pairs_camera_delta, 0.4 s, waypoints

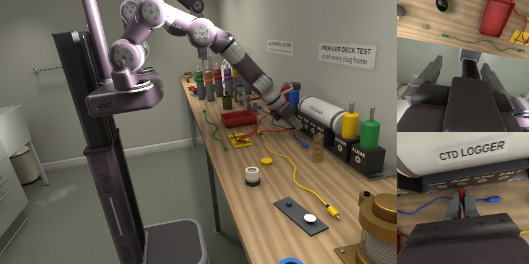R 377 -26 994, 69 63 35, 16 34 -93, 15. L 21 -369 1268, 13 92 36, 13 35 -93, 94. Base. Camera 1293, -13 -92 -36

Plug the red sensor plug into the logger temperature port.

R: position x=+13 y=-3 z=+1 rotation rx=+0.0 ry=+0.1 rz=+0.0 grip=-14 | L: position x=-1 y=+0 z=+0 rotation rx=+0.0 ry=+0.0 rz=-0.1 | base forward=+0 left=+0 turn_left=+0.0
